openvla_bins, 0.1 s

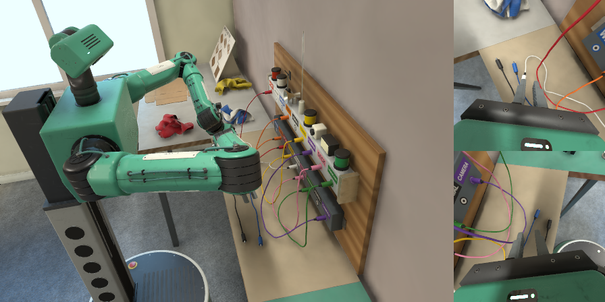R 78 157 1168, 39 92 5, -84 37 -39, 24. L 11 -56 1538, 41 34 85, 87 14 -48, 16. Base. Camera 913, -10 -82 -56

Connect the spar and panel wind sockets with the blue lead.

128 127 126 128 128 128 55 128 126 127 128 128 128 55 128 128 128
